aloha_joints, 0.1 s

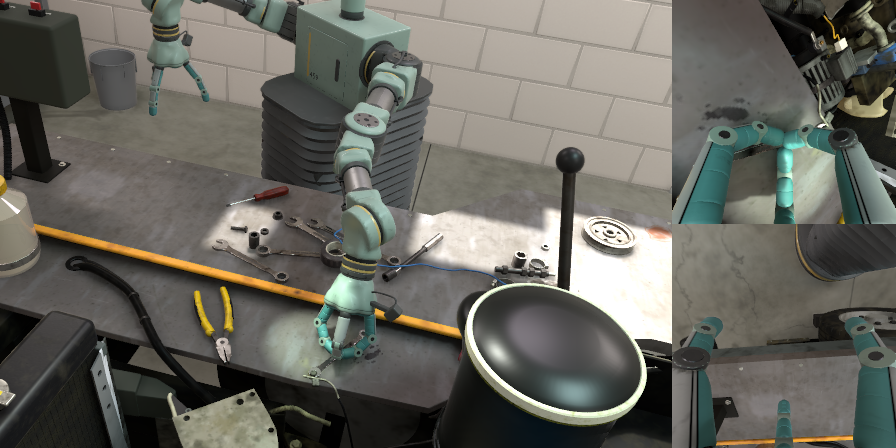R joints 113 25 -97 90 -107 115 116, 507 -107 122, 0 0 -100, 0 100 0, 142, tips 0 -82 147, 71 41 147, -71 41 147. L joints 92 27 97 29 74 73 -46, 631 681 -16, 39 25 -88, 74 49 47, 5, tips 0 6 133, 9 -3 134, -14 -7 132. Torso joints 175. Camera 1146 1161 796, -56 -57 -60, -75 65 9
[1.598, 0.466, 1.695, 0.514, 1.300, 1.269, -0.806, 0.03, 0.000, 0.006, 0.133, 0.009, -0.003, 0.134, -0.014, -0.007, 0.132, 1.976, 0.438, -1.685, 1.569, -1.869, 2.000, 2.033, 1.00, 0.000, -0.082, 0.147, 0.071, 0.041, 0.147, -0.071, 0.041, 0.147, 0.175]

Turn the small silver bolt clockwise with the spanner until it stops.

[1.601, 0.454, 1.702, 0.545, 1.309, 1.259, -0.826, 0.00, 0.000, 0.005, 0.131, 0.005, -0.003, 0.131, -0.010, -0.006, 0.131, 1.976, 0.436, -1.685, 1.567, -1.869, 2.000, 2.032, 1.00, 0.000, -0.082, 0.147, 0.071, 0.041, 0.147, -0.071, 0.041, 0.147, 0.175]
